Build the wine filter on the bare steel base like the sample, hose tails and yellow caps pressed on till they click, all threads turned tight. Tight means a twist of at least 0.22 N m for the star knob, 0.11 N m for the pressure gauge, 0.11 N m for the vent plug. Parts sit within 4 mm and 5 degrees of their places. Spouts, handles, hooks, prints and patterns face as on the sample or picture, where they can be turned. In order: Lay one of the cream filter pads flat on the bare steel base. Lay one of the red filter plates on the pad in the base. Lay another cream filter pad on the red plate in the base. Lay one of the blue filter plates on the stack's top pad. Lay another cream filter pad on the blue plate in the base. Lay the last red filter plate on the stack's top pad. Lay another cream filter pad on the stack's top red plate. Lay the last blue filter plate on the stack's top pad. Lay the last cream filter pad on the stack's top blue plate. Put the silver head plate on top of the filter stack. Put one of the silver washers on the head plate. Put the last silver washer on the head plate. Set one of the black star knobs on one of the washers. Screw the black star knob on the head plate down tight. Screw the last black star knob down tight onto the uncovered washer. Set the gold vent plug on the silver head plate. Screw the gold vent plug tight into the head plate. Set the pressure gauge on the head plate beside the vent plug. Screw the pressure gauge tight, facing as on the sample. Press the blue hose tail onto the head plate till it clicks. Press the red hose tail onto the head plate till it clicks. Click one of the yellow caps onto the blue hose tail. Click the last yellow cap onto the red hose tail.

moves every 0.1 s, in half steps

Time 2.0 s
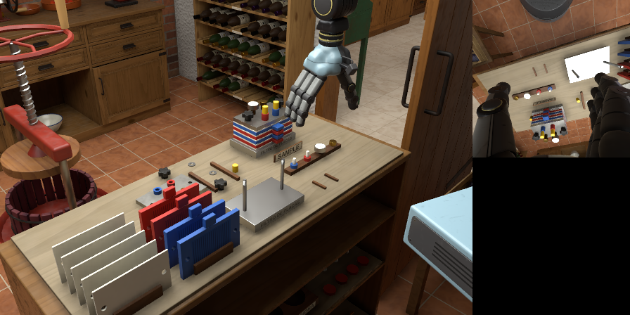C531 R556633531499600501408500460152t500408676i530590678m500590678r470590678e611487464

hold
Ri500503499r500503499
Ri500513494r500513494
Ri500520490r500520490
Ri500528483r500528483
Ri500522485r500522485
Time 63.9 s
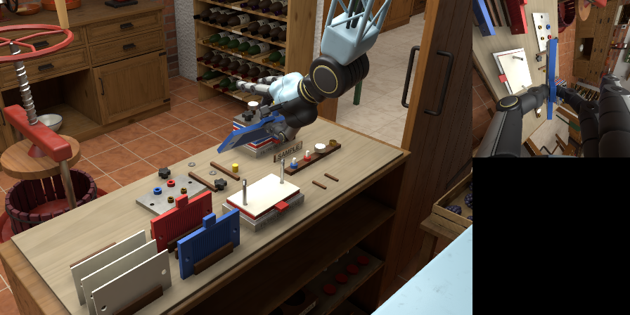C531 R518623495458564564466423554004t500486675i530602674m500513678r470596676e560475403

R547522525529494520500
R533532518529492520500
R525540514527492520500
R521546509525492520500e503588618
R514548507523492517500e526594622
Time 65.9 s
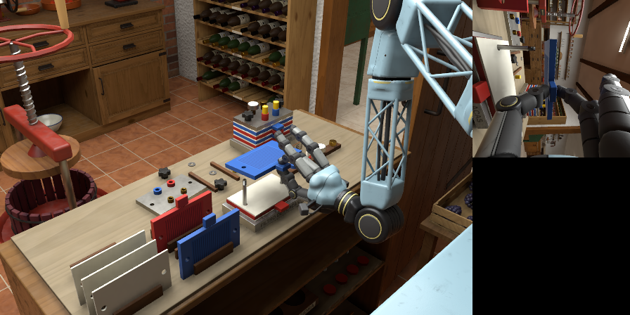C531 R528659501432493573504400495004t500486674i530602674m500514678r470595676e579551472

hold
R500498500502500500500
hold
R500500500
R500508500
R500518500
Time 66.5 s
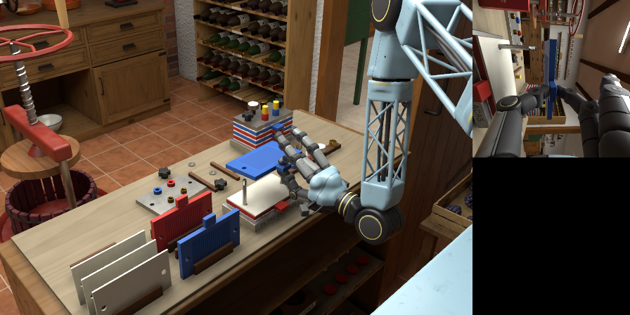C531 R529660501432493573504400494004t500486674i530602674m500514678r470595676e579552472

R500524502
R500524502500502500500
R500520500e510518507
R500516498e522514507
R502514498e528514508
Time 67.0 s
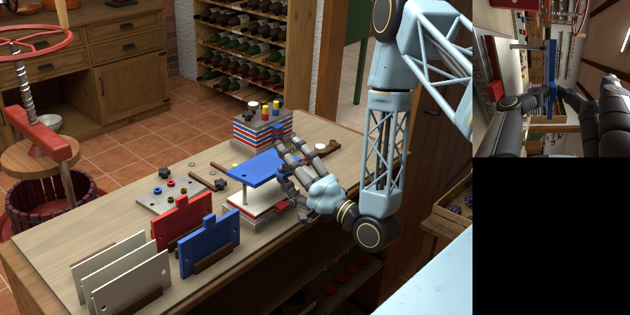C531 R529666501433494574504400495004t500486674i530602674m500514678r470595676e580558474

R502512500e526518506
R500508500e520508505
R500502500
Rt500534481
hold
hold
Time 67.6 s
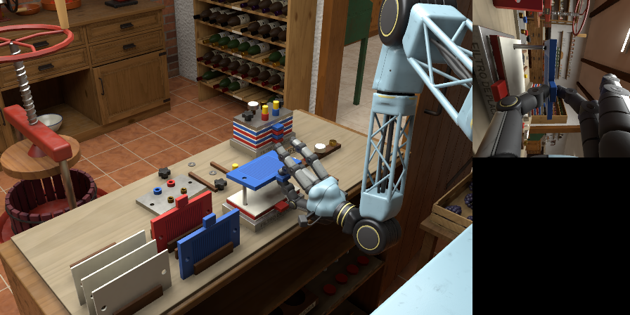C531 R529668501433494574504400495004t500486674i530602674m500514678r470595676e585560475

R500512498
R500526498m500445455
R500536500498498500500
R500538500
R500536500
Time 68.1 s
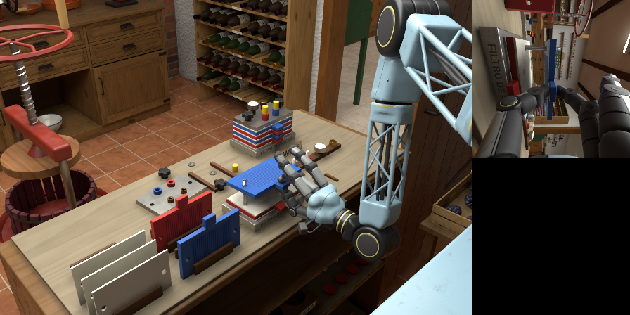C531 R529674501432494573503400496004t500486674i530602674m500514678r470595676e584567476

R500530500
R500516500
hold
hold
R500498500498500498500t500518492i500503498m500468483
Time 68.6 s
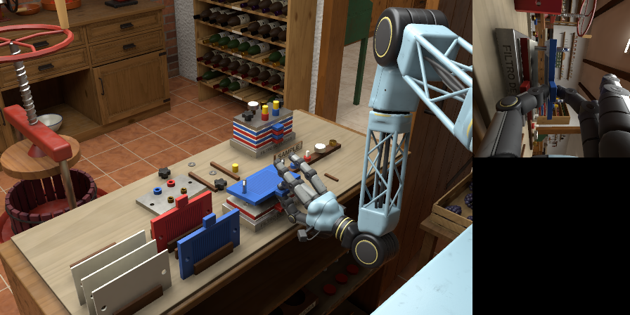C531 R529679501432495573503400496004t500486674i530602674m500514678r470595676e584571476

R500496498496500496500t500501500i500501500m500499500
R500494498494500494500t500499500m500501500
R500492498494500494500
R502492500491502491500t500500499m500499499
R500496500487502487500t500500499m500500499r500502499
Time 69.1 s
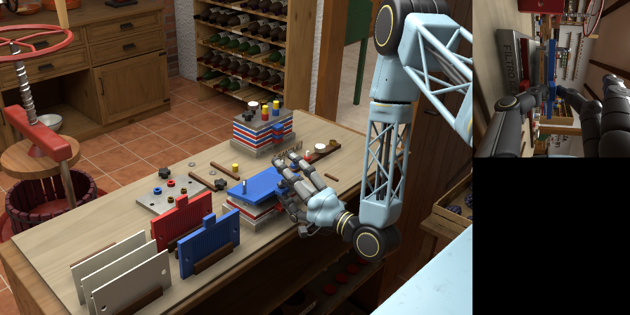C531 R529678501432503574497400502010t500483675i530603673m500516678r470595676e583564475

R500500500483500483500t500497499i500503498m500505499r500505497
R500504500479498481500t500497500m500505500
R500504498479500481500t500497499i500502499m500504500
R502504496483500485500i500500501m500501500
R506502492491500489500t500499499i500500501r500501500
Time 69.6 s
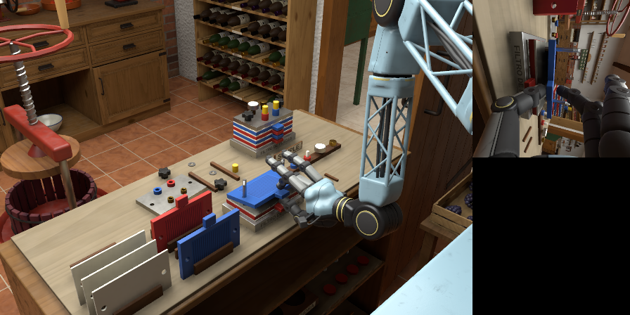C531 R529679501434526571482403519018t500479675i530606672m500520678r470600673e579549471

R511502489494500494500i500501500
R511502489
R511504489498500498500t500501500i500501500
R513508489i500501500
R511506487
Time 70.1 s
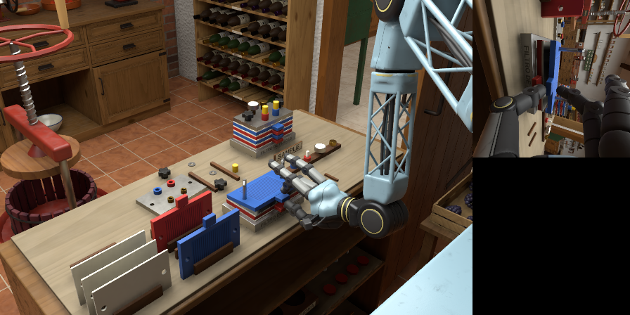C531 R532681498436530570479405522019t500478674i530607671m500520678r470601673e580547471

R513494487498500500500t500502500
R515480487498500498500t500501501i500507495r500510494
R511470489496500496500t500500501i500507495r500515491
R507468490t500499501i500513490r500516490
R502478496i500510493r500513490
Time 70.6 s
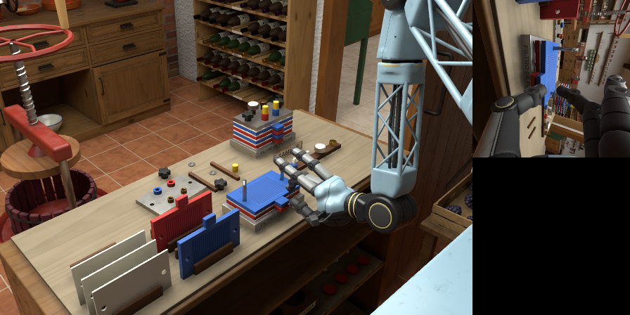C531 R535676494436533570477406524018t500479675i530610669m500520678r470614666e581540469

Ri500509493r500510492
Rr500507494
Ri500507494
R500496500498500500500t500501500i500507493m500499500r500502498
R498484500496500496500i500505495m500497499r500501499
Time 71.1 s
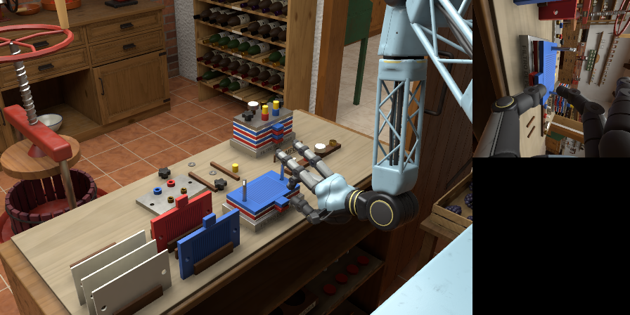C531 R535675494436533569477406524018t500479675i530621660m500520678r470624657e581539468

R492470498494498494500t500508498i500499501m500487496r500496503
R477456489489496487500t500499500i500502499m500500501r500501500
R459448481483494483500t500506498i500498502m500492497r500498502
R440450472481490481500t500497501i500502498m500505502r500502498
R426458465481486479500t500498501r500501499
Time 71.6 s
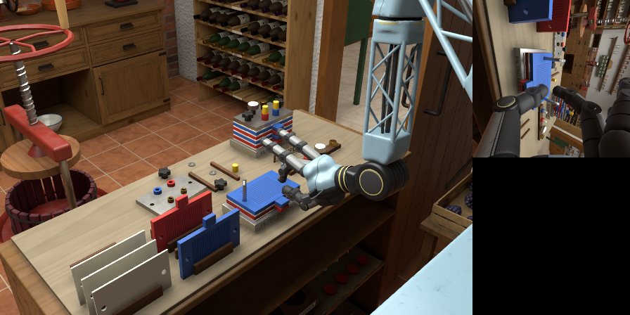C531 R527664490438548562465412533006t500483674i530622659m500512676r470623659e573516455

R416468465481484479500
R412474462481484479500m500503501
R410478460483484479500
R410480460483486479500
R410482460483488479500
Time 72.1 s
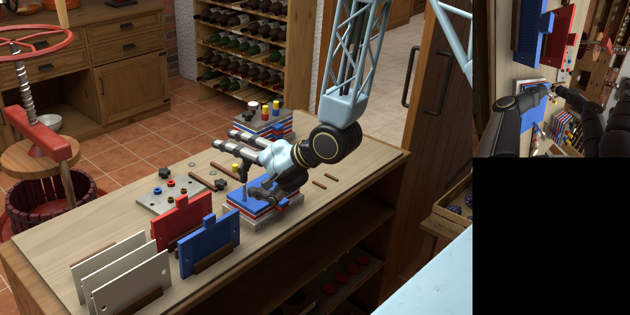C531 R503658480442569543444427540014t500480676i530625657m500518678r470625657e560497436

R408482458485488477500
R408482458485492477500
R408480458485496479500
R410482460485500479500
R410482460487504477500
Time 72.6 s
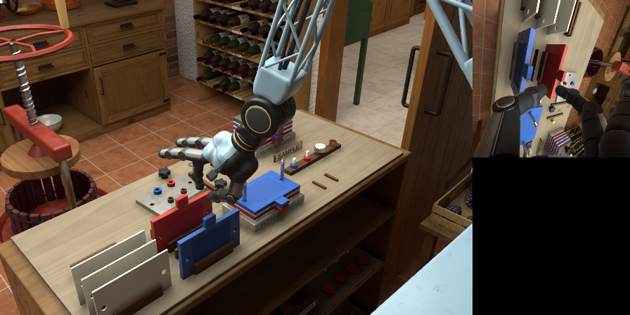C531 R478653468455584529429446546015t500480676i530625657m500518678r470625657e547490421

R414484461487506479500
R418484461487508481500
R420484465487512481500
R414484463487514479500
R410490460485516479500
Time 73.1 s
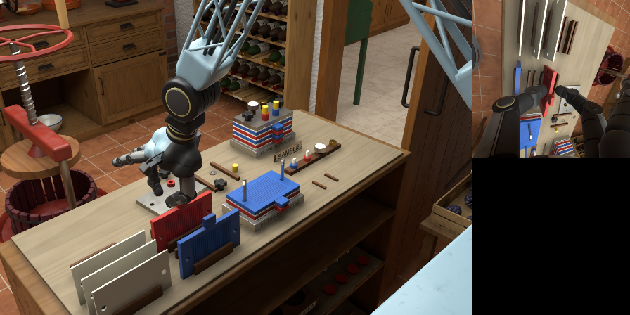C531 R457649459471593521426464557015t500480676i530625657m500518678r470625657e528491405

R412498460483516479500e435538478
R422512467481516479500
R432528474481514479500
R447546479481510479500
R465558486481506483500
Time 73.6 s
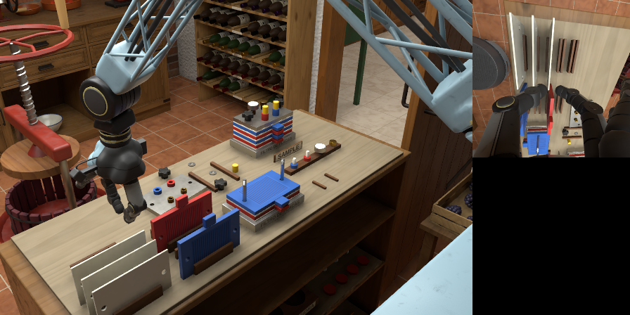C531 R435654448495600505431493572015t500480676i530625657m500518678r470625657e511506405

R482556495485504487500
R494542500491502491500
R500524500
R502510502
hold
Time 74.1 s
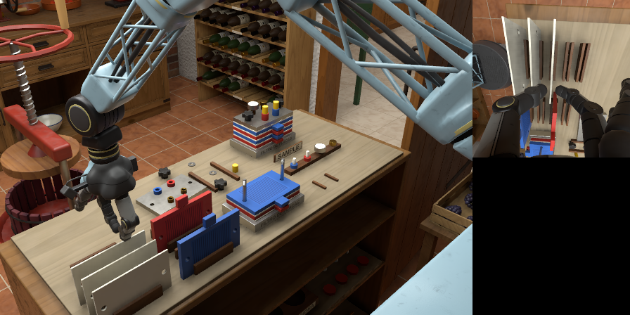C531 R432664448503600497432504573015t500480676i530625657m500518678r470625657e505516410

R502500500500500500500
hold
hold
hold
R500514500
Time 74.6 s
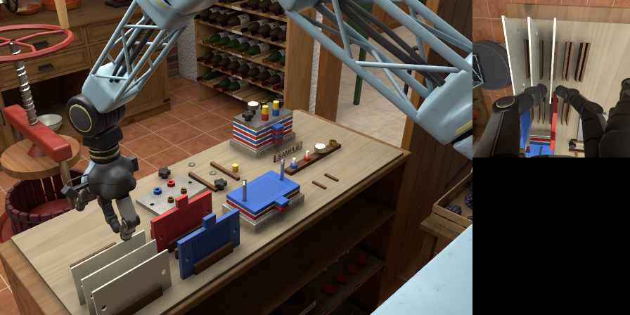C531 R433664448503600497432504573015t500480676i530625657m500518678r470625657e505516410

R500530500
R500538500
R500536500
R502528500
R502520500
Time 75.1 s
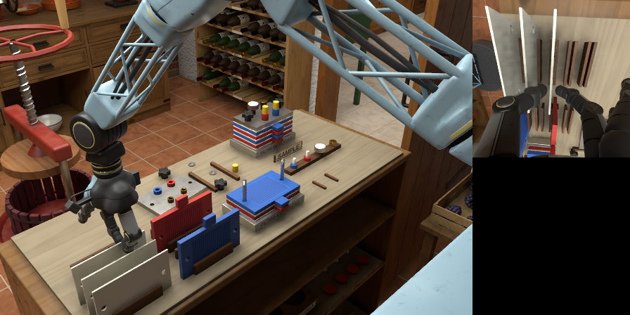C531 R433673448503600497432504573015t500480676i530625657m500518678r470625657e502522411

R500510500
hold
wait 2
Rt500503500m500497500
R500500500498502500500t500504500m500496500
Rt500504500m500495500
